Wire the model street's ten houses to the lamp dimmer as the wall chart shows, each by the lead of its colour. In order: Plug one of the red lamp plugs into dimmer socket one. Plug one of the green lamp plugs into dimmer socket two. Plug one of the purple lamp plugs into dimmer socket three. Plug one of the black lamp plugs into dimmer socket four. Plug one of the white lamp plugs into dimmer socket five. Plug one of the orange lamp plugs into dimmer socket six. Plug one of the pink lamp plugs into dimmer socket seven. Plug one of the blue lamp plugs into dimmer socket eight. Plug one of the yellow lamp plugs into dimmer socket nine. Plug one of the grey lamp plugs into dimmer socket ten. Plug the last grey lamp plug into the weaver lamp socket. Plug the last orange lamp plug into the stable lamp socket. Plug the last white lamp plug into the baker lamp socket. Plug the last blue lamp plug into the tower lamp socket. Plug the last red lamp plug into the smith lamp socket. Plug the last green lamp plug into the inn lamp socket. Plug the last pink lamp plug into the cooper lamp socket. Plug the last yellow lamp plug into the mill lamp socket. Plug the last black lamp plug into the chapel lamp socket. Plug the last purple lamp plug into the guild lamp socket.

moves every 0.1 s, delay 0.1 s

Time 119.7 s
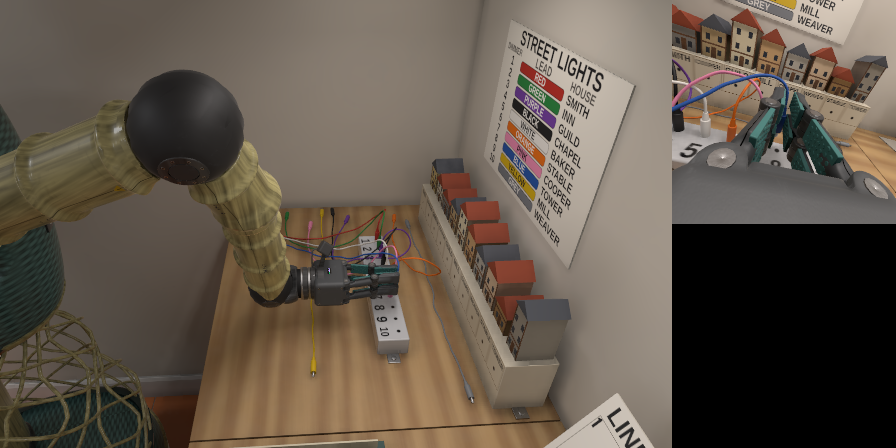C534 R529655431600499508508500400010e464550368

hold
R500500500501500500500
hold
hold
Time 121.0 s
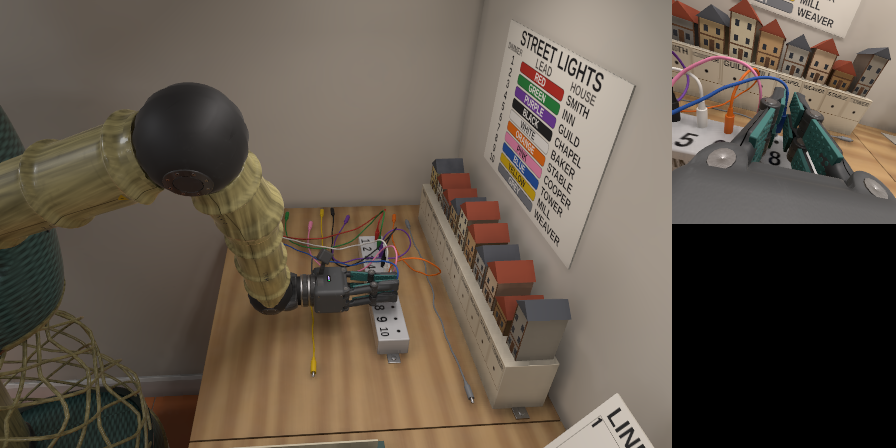C534 R529658430600500508508500400010e465552367

R500505499e502503504
R500505500e502504503
R499505500
R500506500
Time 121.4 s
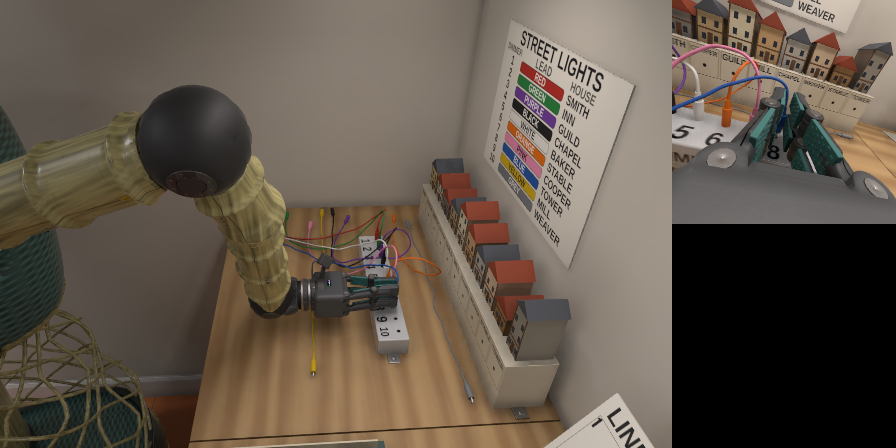C534 R529660429600500508508500400010e465554368

R500507500
R500508500
R500509500
R500511500
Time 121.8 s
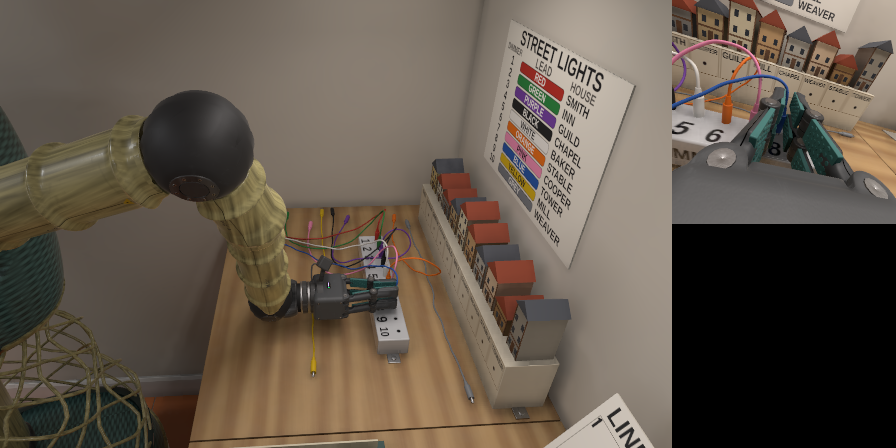C534 R529661429600499508508500400010e466556368

hold
hold
R500504500
R499501500500500502510
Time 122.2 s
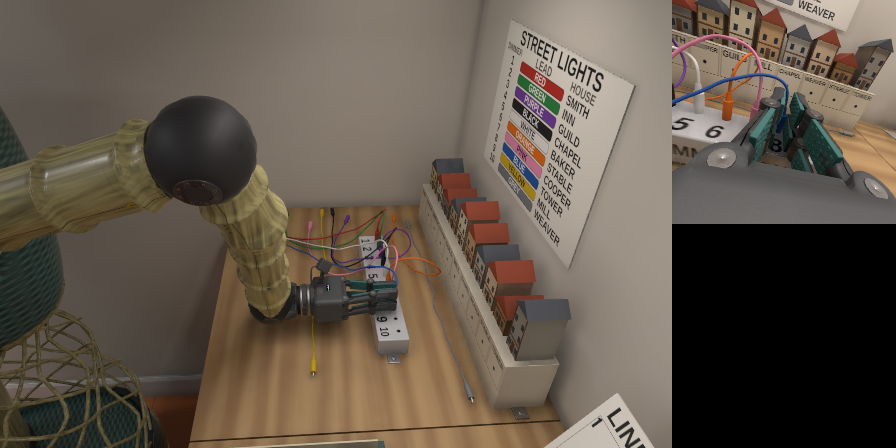C534 R529662429600498508508500400010e467556369

R499500500
hold
hold
R499499501
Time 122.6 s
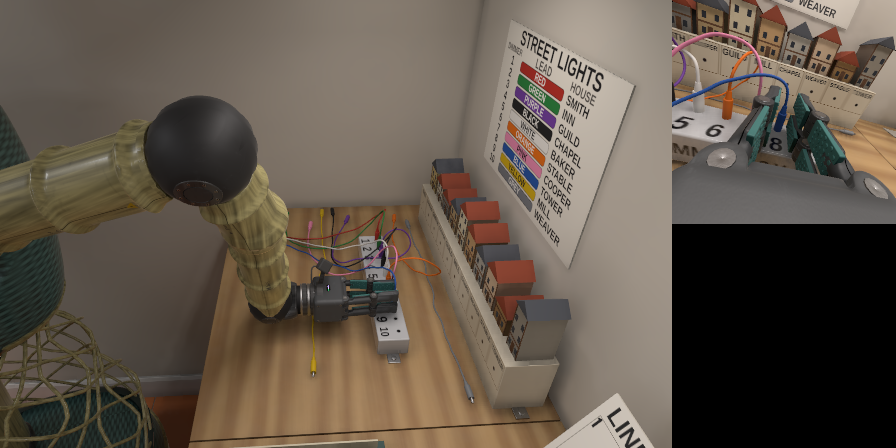C534 R529662429600500508508500400020e466556368

R495499500
R489496499
R482488499499500501500e494487498
R478479498498498502500e488475495
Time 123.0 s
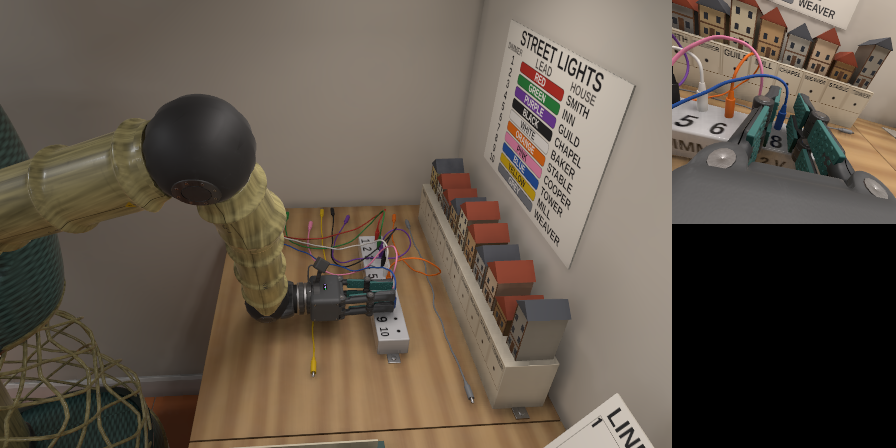C534 R525661429600500508508500400020e465553367

R479472496494494505500e478460487
R482470494489490509540e468447481
R484479491484486514500e460441480
R485489488481482518500e454441482
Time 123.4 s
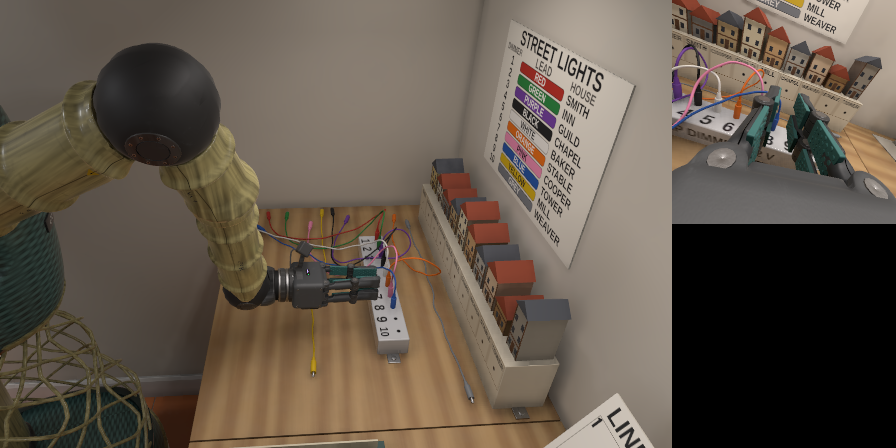C534 R517650427598512518520489403034e452532361

R485497486479480519500e453445486
R484500485479480519500e454451491
R484501485479481519500
R485501486479482519500
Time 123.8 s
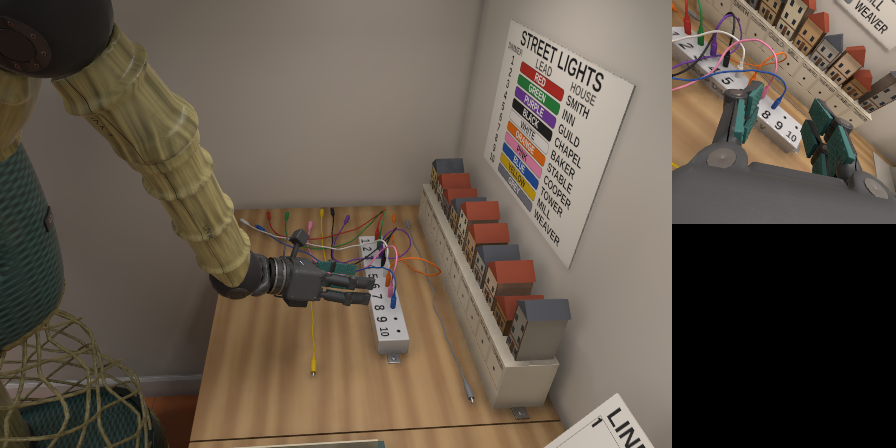C534 R510649420582546535551471419060e433512356

R485501485480482519500
R485501485480481519500
R485500484479481519500
R485501484478481519500
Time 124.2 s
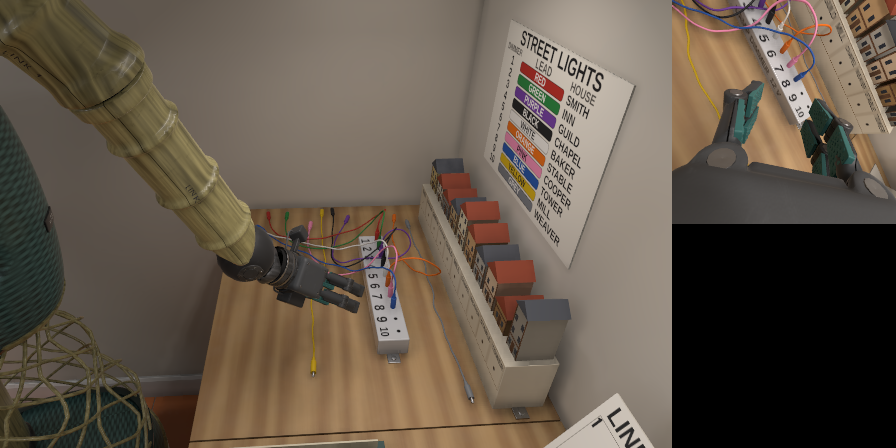C534 R503650413555576536579469447060e421502356

R485503484478481519500
R486508484478481519500e505501509
R488519486479481519500e518509516
R490528489481482518500
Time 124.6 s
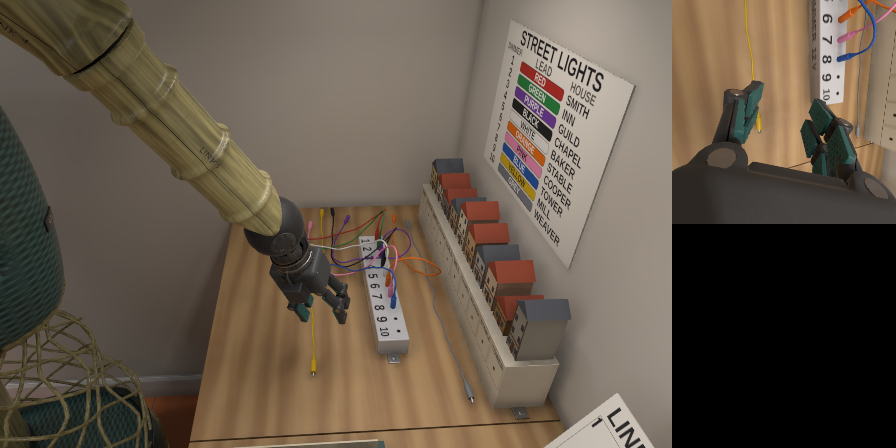C534 R496652406522596519596482480060e422502359

R492535493484486515500
R495536495488490510500
R497529497493494505500
R499519499e515512509
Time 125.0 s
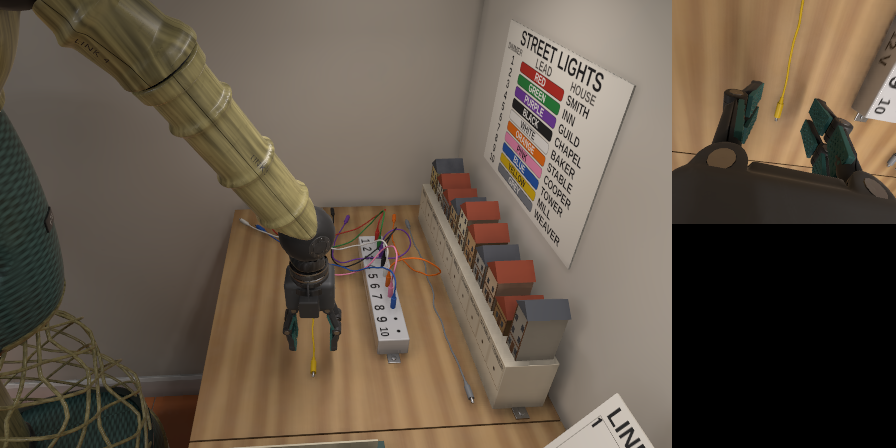C534 R493667402501600501600499501060e434509371

R500509500e508507501
R500503501500500500500e503503500
Re501501501
hold
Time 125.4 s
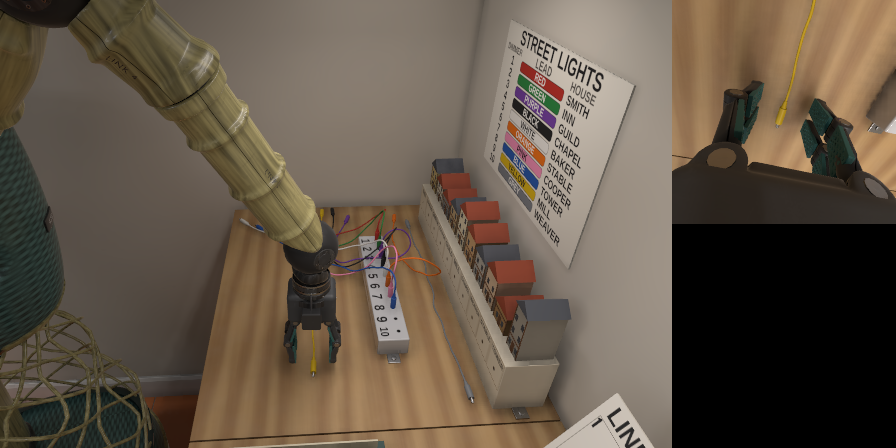C534 R493670402500600500600500502060e437511371

R500500500500500500460
R500502500500500500460
R500504500501500500460
R500505500501500500469
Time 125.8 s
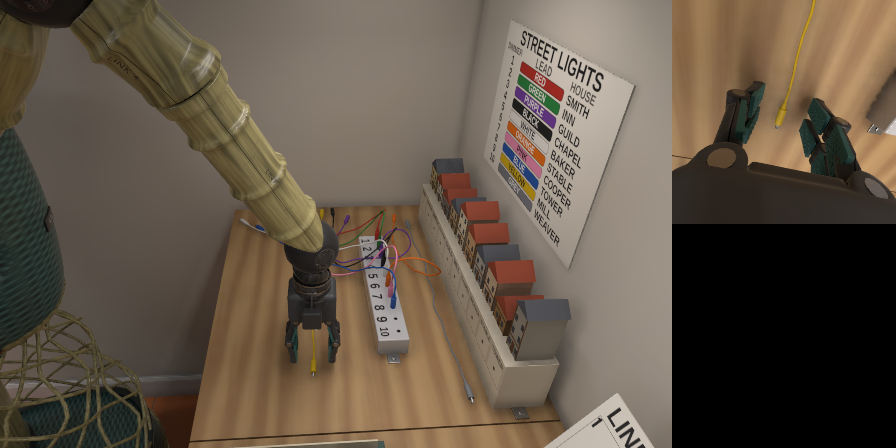C534 R493671403500600500600500503037e437511371

R500506500
R500506501
R500505501
R500505500
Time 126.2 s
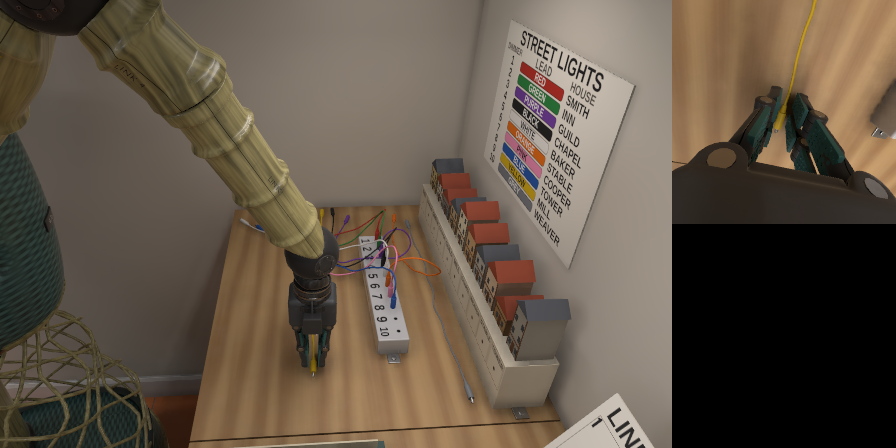C534 R493673403500600500600500503017e439513372

R500505500
R500506500
R500505500
R500500500
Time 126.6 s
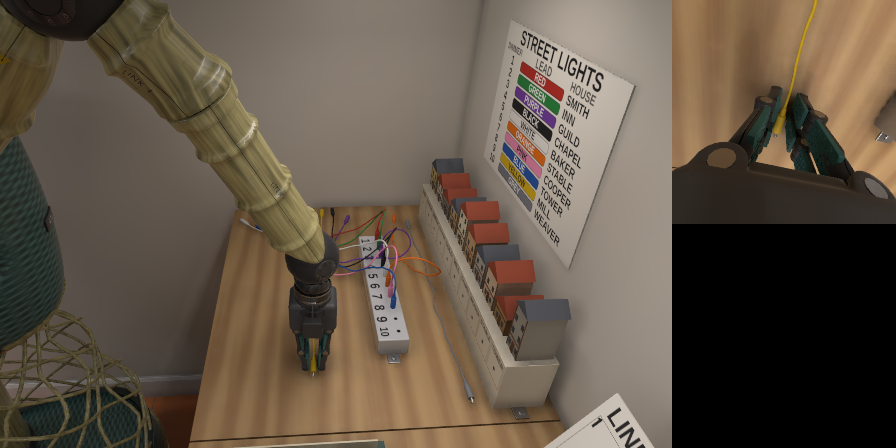C534 R493675402500600500600500502017e440514373

hold
hold
R499500500
hold
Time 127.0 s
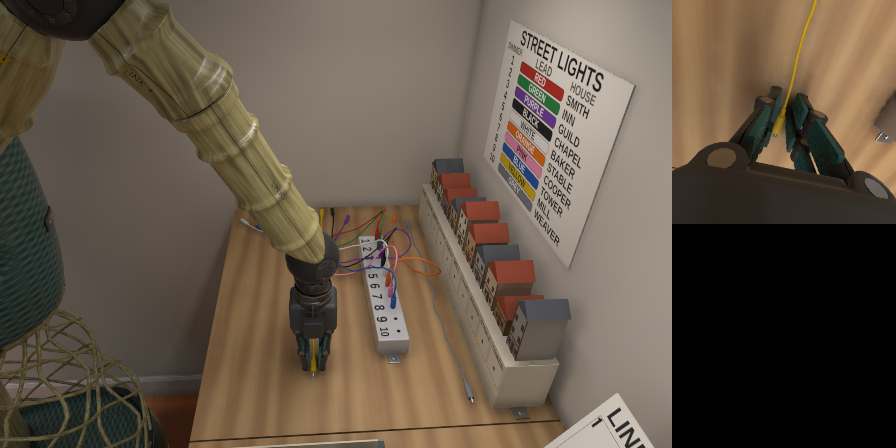C534 R493675402500600500600500503018e440514372

hold
hold
R499499500500500500483
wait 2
R500500501
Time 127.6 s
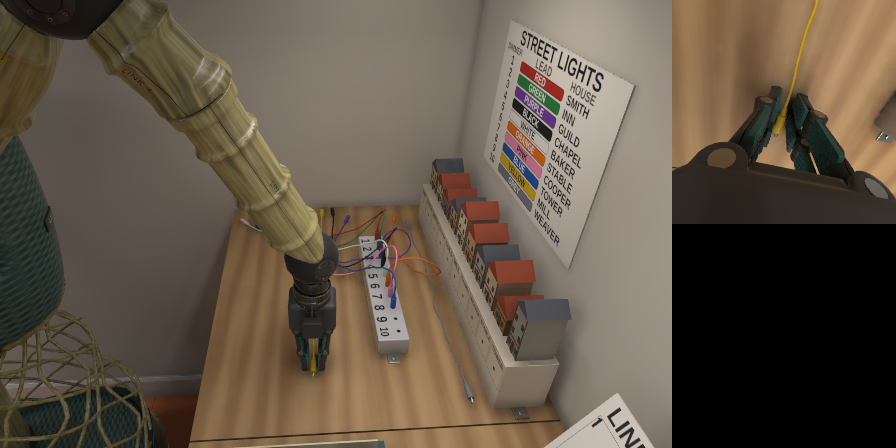C534 R493675402500600500600500503015e440514372

hold
hold
hold
hold
R500493500
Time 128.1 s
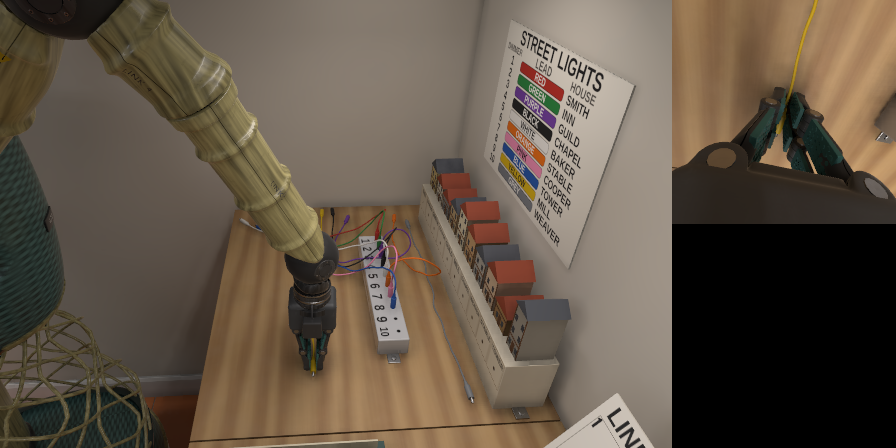C534 R493675403500600500600500503010e440514373

R500484500500501500500
R502470502502504497500
R506459504506507493500e470475484
R510454507510513487500e464472480
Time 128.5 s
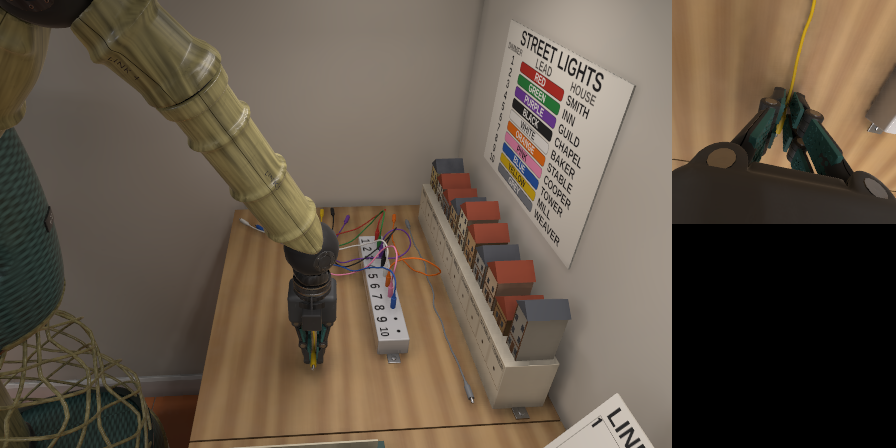C534 R494666403504600503600496498010e431506369

R513457509514518483500
R517468511517520480500
R520480513518521479500
R522490514519521479500
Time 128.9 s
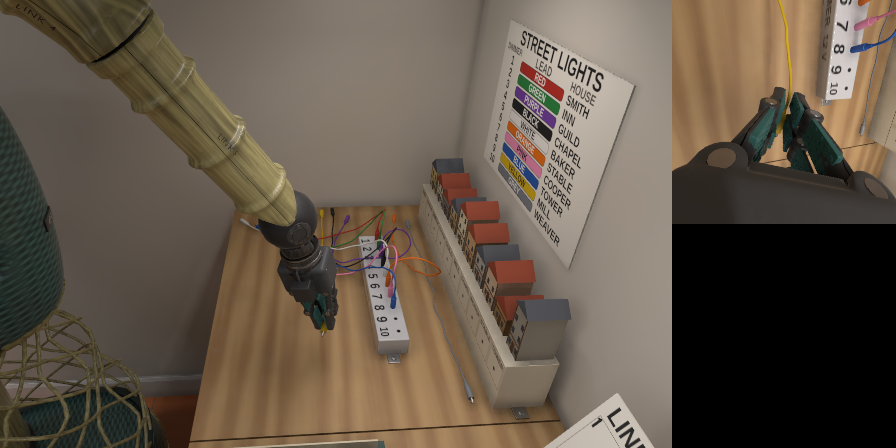C534 R501650407532593519592474469010e419497367

R523496513520521478500
R522499513521521478500
R522500512521520479500e525518509
R522499512522519479500e532525504
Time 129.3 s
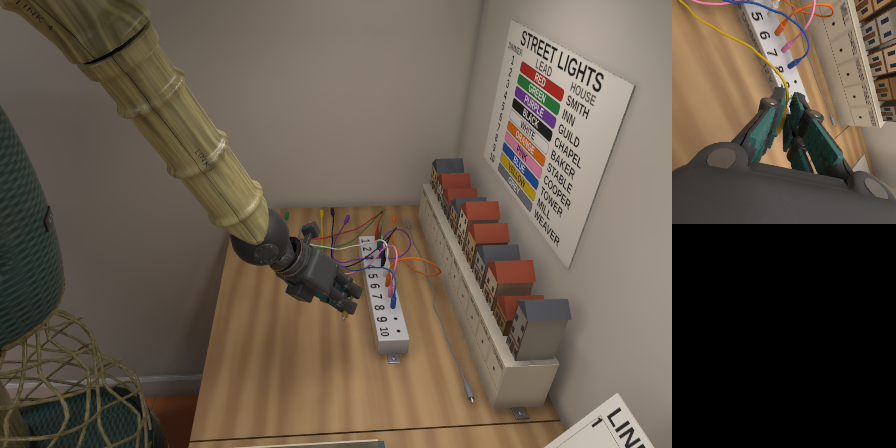C534 R511648413566570528566464434010e426501371

R522499513523519478500e538533497
R523499512523519478500
R523500512523518478500
R522500512523517478500e547553496
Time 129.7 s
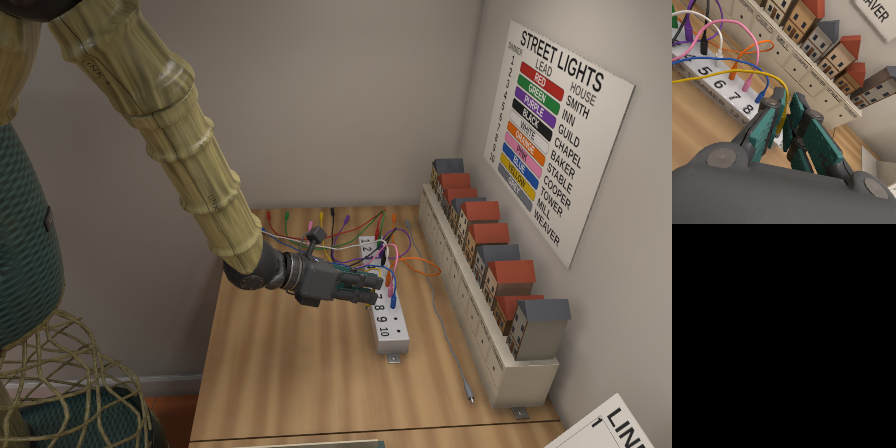C534 R520647418590536524534474410010e442517369

R521502512522516479500e546561490
R517511510518512483500e542566480
R512519505513508488500e534564478
R506520502507504493500e523551479
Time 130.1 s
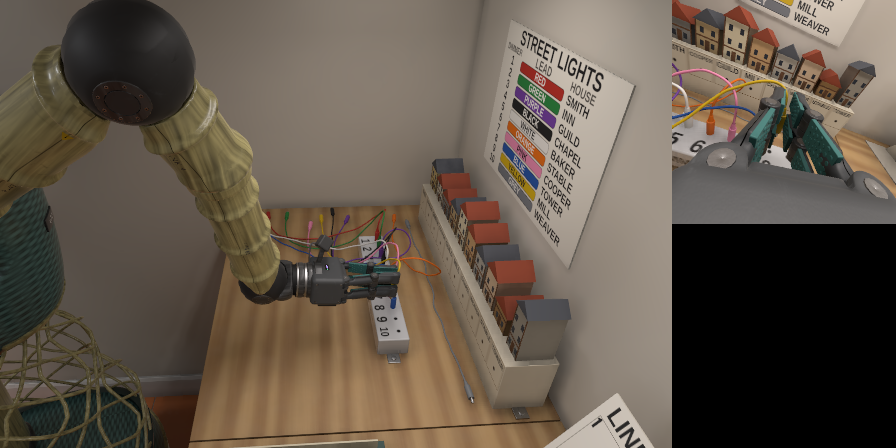C534 R529649423599505510510496401010e459542362

R501517501e513532488
R499509501
hold
R499501501500500500500
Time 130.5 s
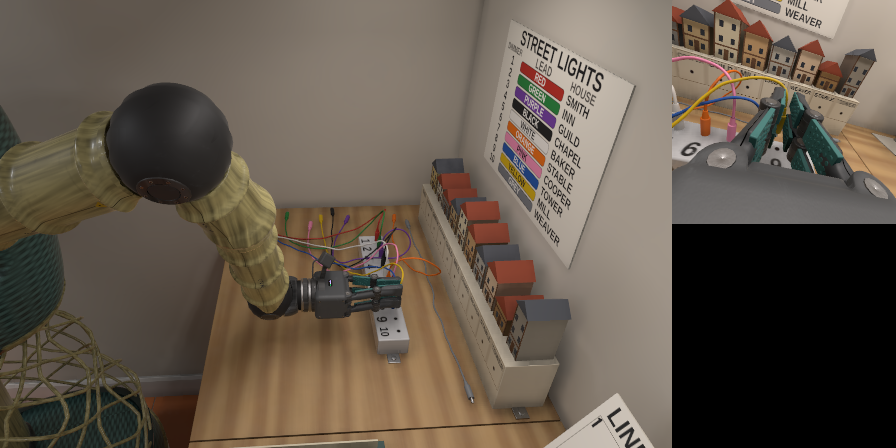C534 R530655423600500508508500400010e462550359

R500501500
hold
R500501500
R499503499
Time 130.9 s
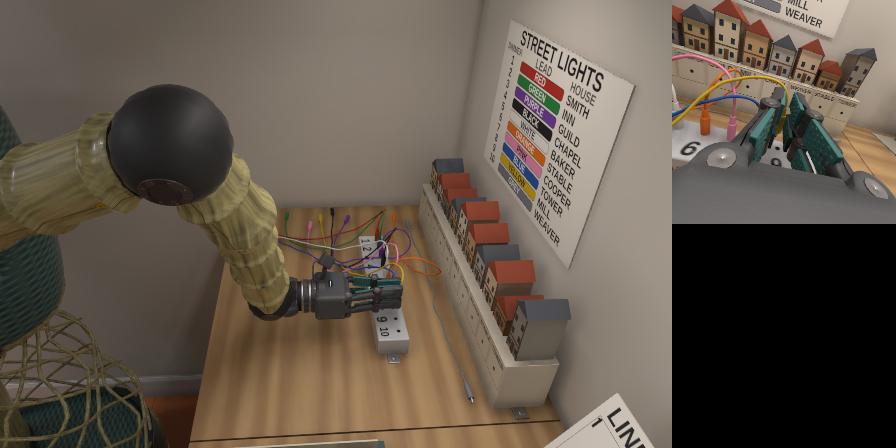C534 R530655423600500508508500400010e462550359

R499504498
R500505497
R500505497500500499500
R499505498
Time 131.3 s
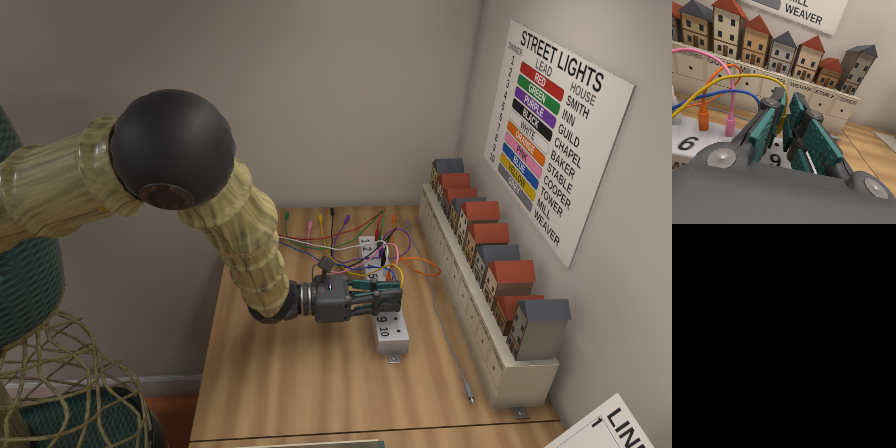C534 R530657422600500508508500400010e463552359

R499504498
R500504498
R500505498
R500506499
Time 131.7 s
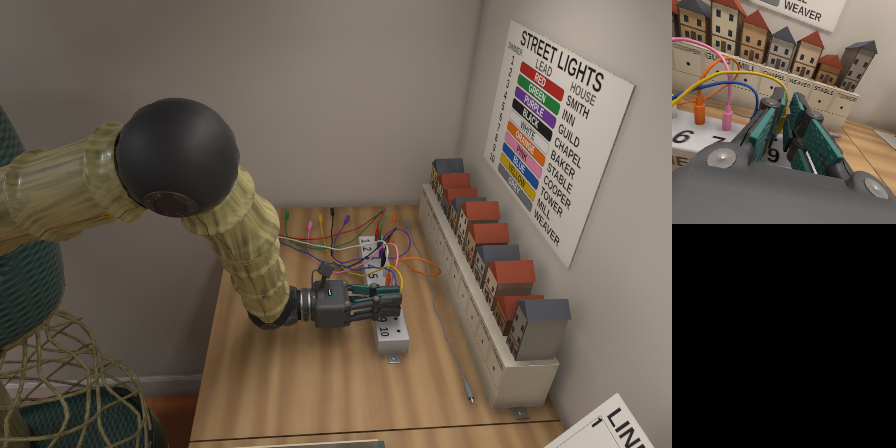C534 R530659421600499508508500400010e464554358

R500506500
R500507500
R500507500
R501508500
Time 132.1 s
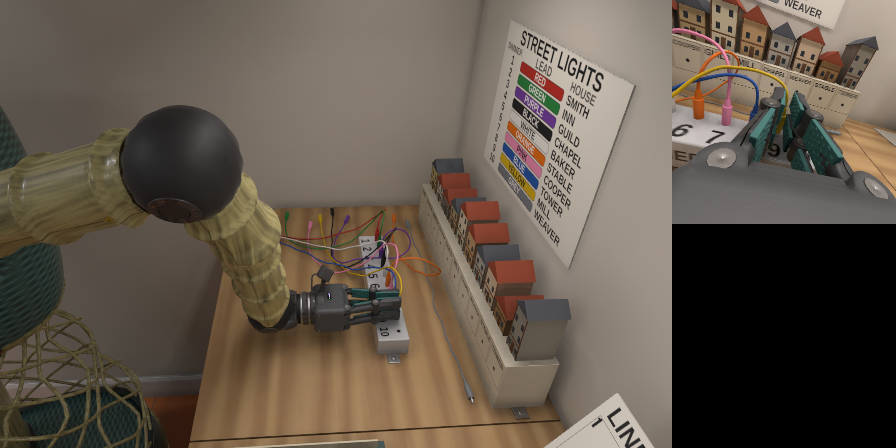C534 R529661421600499508508500400010e465556359

R501510500
R501511500e503505505
hold
hold
